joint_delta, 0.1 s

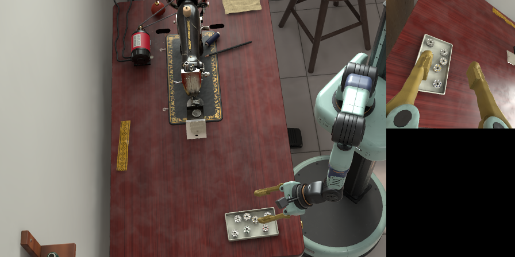R joints -26 61 108 85 -51 150, 419 -16 101, 51 -61 -60, -64 -74 21, 60. Torso joints 746. Camera 976 425 1773, -31 -39 -86, -69 72 -7

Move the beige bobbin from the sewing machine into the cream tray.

R491488507516497492505
